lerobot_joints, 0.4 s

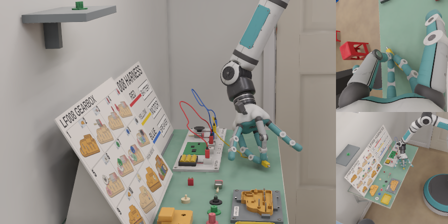R joints 7 67 86 49 53 33, 591 88 32, -11 62 -78, 13 -77 -63, 3, tips 0 -7 143, 98 -32 140, 8 6 146, -9 7 145, -97 -31 142. Torso joints 778. Camera 1033 1455 521, -14 -96 -24, -99 15 -4
{"j1.pos": 7.0, "j2.pos": 66.6, "j3.pos": 86.0, "j4.pos": 49.4, "j5.pos": 52.6, "j6.pos": 33.4, "grip.pos": 2, "thumb_x.pos": 0.0, "thumb_y.pos": -6.6, "thumb_z.pos": 143.4, "index_x.pos": 98.4, "index_y.pos": -31.7, "index_z.pos": 140.1, "middle_x.pos": 7.7, "middle_y.pos": 6.2, "middle_z.pos": 145.7, "ring_x.pos": -8.8, "ring_y.pos": 7.5, "ring_z.pos": 145.1, "little_x.pos": -96.8, "little_y.pos": -31.5, "little_z.pos": 142.0, "t1.pos": 777.9}

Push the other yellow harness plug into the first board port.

{"j1.pos": 7.0, "j2.pos": 65.2, "j3.pos": 86.9, "j4.pos": 49.1, "j5.pos": 53.0, "j6.pos": 33.9, "grip.pos": 0, "thumb_x.pos": 0.0, "thumb_y.pos": -6.5, "thumb_z.pos": 143.7, "index_x.pos": 89.2, "index_y.pos": -29.1, "index_z.pos": 145.4, "middle_x.pos": 2.9, "middle_y.pos": 4.1, "middle_z.pos": 143.9, "ring_x.pos": -4.2, "ring_y.pos": 6.6, "ring_z.pos": 143.7, "little_x.pos": -99.3, "little_y.pos": -32.0, "little_z.pos": 140.0, "t1.pos": 777.9}
